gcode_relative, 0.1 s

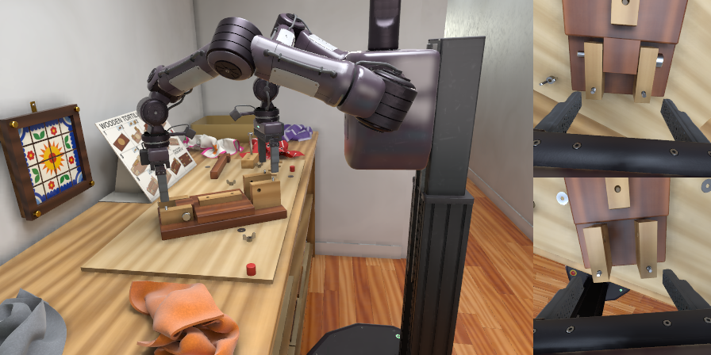R 352 -18 974, 0 1 -100, 47 -88 0, 100. L 611 123 939, 0 0 -100, -47 89 0, 100. Base. Camera 170 989 1279, 17 -93 -32, -98 -17 -4

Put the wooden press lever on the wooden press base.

T1 G91 G1 X-0.1 Y0.1 Z2.2
T2 G91 G1 X-9.4 Y16.8 Z7.5
